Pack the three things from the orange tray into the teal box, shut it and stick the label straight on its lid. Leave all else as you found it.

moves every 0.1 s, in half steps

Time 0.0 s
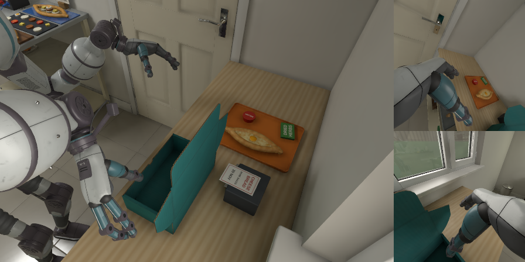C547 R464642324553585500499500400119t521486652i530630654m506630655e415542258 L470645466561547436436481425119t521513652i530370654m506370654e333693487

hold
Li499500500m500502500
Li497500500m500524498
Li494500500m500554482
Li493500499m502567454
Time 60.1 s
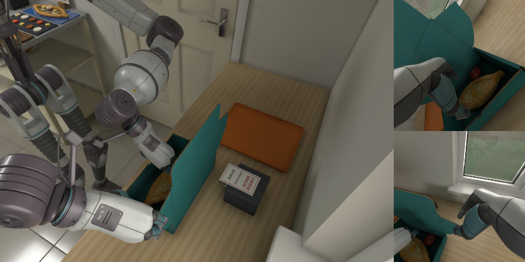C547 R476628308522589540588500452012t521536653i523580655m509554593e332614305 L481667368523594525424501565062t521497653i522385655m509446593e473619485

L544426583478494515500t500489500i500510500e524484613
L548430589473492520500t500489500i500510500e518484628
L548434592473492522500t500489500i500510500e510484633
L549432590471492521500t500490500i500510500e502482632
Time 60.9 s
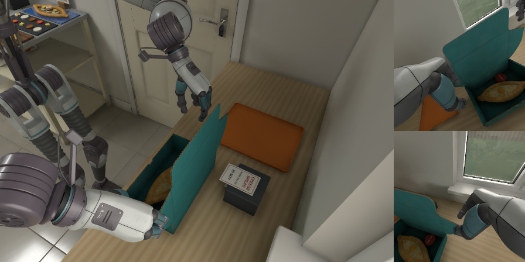C547 R476628308522589540588500452012t521536653i523580655m509554593e332614305 L500639400495599488417503555025t521473653i522411655m509446593e475611534

L580448536468490521500t500491500i500506500
L585452528469492520500t500497500i500505500
L582470512473494517500t500497500
L576486498478494515500i501505499
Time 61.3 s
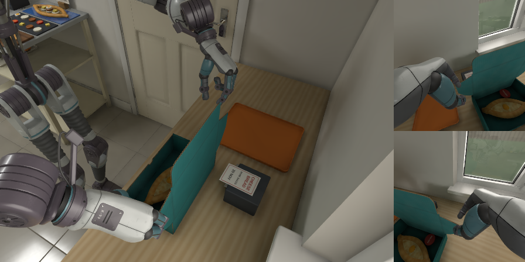C547 R476628308522589540588500452012t521536653i523580655m509554593e332614305 L516629405482593467413501550014t521466653i523418655m509446593e473609544

L559500487485494510500t500494498i501508498m500500497
L542506482491496504500t500499500i500500499m499500500e504502484
L521506486i500497500m500500501
Lt500502501i499496501
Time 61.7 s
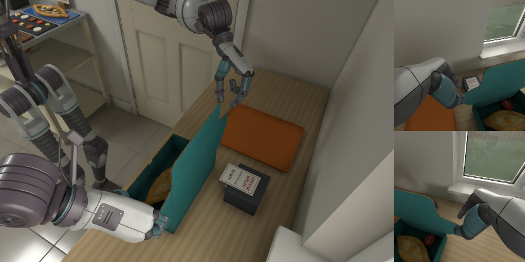C547 R476628308522589540588500452012t521536653i523580655m509554593e332614305 L526629401478589460412500548010t521464653i523421654m508446592e474610541

hold
hold
hold
hold
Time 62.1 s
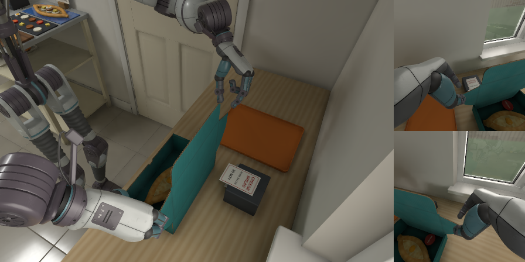C547 R476628308522589540588500452012t521536653i523580655m509554593e332614305 L526629401479589460412500548012t521465653i523420655m509446593e474610541

hold
hold
R500500500
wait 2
R505510503 L500512496
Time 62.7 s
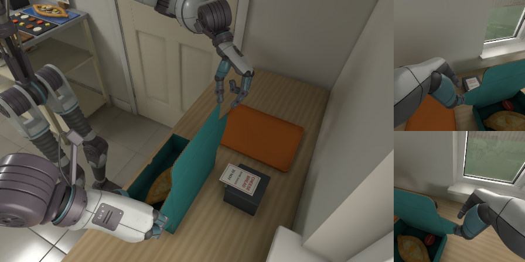C547 R476628308522589540588500452012t521536653i523580655m509554593e332614305 L526629401479589460412500548012t521465653i523420655m509446593e474610541

R510520507 L499524488
R513534514 L498542483
R517538516t500503500i500499500 L498546478500502500500t500497500i500501500
R514540517t500506500i500496500 L493548478t500494500i500504500
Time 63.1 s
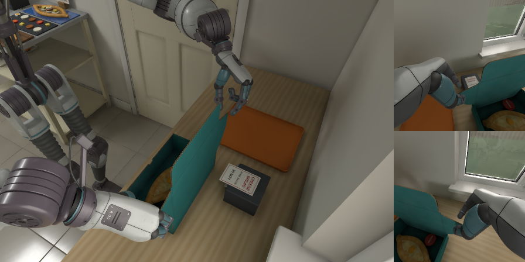C547 R479634310522589540588500452011t521536653i523580655m509554593e334617307 L525637398478589460412500548011t521464653i523420655m509446593e473613539

R511536517 L493542480t500494500
R507528513t500505500i500496500 L493532487t500495500i501505500
R504520509t500505500i501496500 L494520490t500495500i501505500
R502510505t500505500i501496500 Lt500495500i501505500
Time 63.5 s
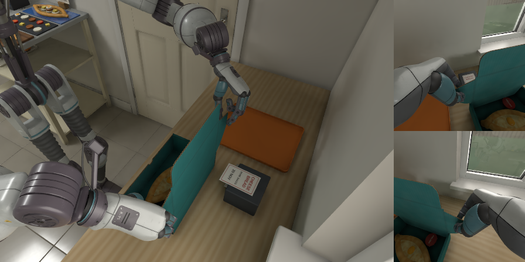C547 R481640313522589540588500452002t522543653i524575655m509554593e335620308 L524643395478589460413500548002t522458653i524425655m509446593e472617536

Rt500505500i501496500 Lt500495500i500505500
Rt500505500i500496500 L500502500t500495500i500505500
Rt500505500i500496500 Lt500495500i501505500
Rt500505500i500496500 Lt500495500i501505500
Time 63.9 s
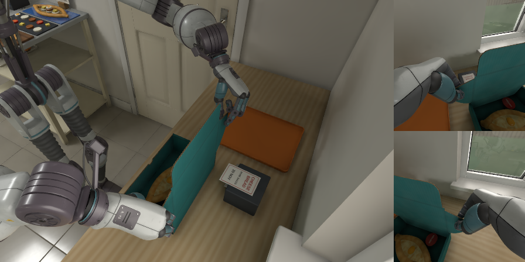C547 R481641313522589540588500452000t522549654i524571655m509554593e335620309 L524644395478589460413500548000t522452654i524431655m509446593e472617536

Rt500502500i500498500 Lt500496499i501504499
R500500500500502500500t500508497i501492497m500500498 Lt501488495i502512495m500500497
R500500500499506502500t502516493i503484493m500499496 L500500500501494503500t502480491i503520491m500501496
R498500499501512503500t502523490i504478490 L499500502501488503500t502477490i504522490
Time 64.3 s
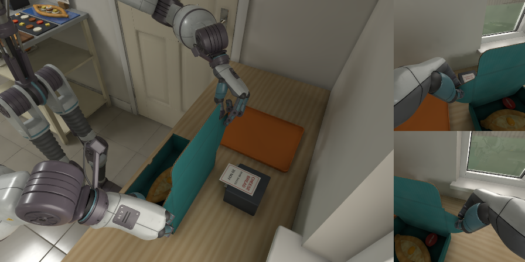C547 R481641313522589540587501451000t522551653i525569654m509554591e334620309 L524644395478589460412500547000t522450653i525433655m509446591e472617536

R497498501503522504500i504479491m500500496 L496498503500478504500m500500496
R495498502504530505500m500500496 L495498504501470507500m500500496
R494498503505536507500m500500496 L494498503502464508500i498521490m500500496
R494500503505540507500m500500496 L492498502502462508500t501479492m500500496e498510483
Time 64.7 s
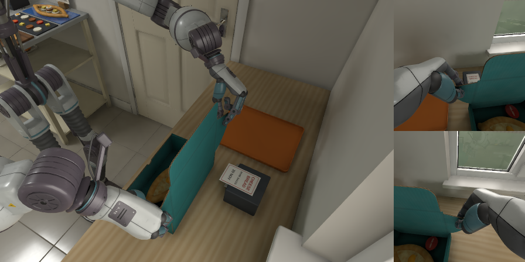C547 R480640314527588538576505435000t521552652i526568654m509554586e334622310 L523644395483588457404495529000t523449652i533434655m509446586e470620534

R493502505506540506500 L491502504502462510500
R492502507506538506500t503521492m500500496 L488502505499462511500t503479492m500500496
R488500509507538504500 L486502506499462511500
R487498511507540504500t504521492m500500496 L481500506498462508500t505480492i498521490m500499497
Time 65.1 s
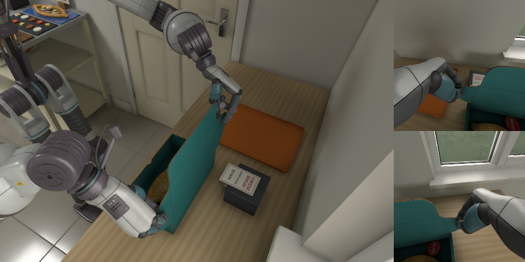C547 R479641315534587535554512417000t520552652i526568654m509554582e335625312 L521644396489587452401488501000t521448652i531434655m509446581e469624531

R485498515510540503500 L481498506498462508500
R487500516510538503500t506520492m500501498 L478502504495462509500
R488500518509538500500 L479502500495462509500t507480492m500499498e493522471
R490500519509538500500e518520517 L479502498495462509500e493522467
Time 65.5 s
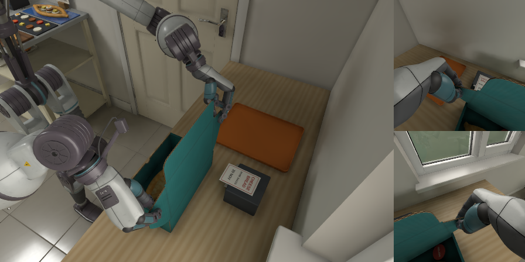C547 R476640317543585530529518406000t518552652i526568654m509555579e337630316 L518644397498585447405482475000t519448652i529434654m509445579e466629526

R492500523509538500500 L478502495494462508500t509481492m500499499e490524463
R493498526509538500500 L474502493494462508500e486526458
R495500531510538498500t511518493m500501499 L471504491494462508500t511482493i500523490e483528455
R498500533509538496500 L470502488492462507500e484528450
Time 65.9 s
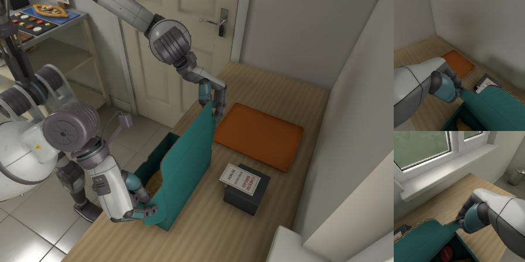C547 R474640320552583522502525403000t515557650i526569654m509555579e341635320 L514644397509583444417475450000t518445651i528432655m509444578e464634519

R500502534509538496500t514515494 L469502481490462506500t513484494i501523490
R502504538509538496500 L468504479490462506500t515484494i503522490
R505504537507536495500t515514495 L471508478493464505500
R508504536507536495500 L476508478491464504500
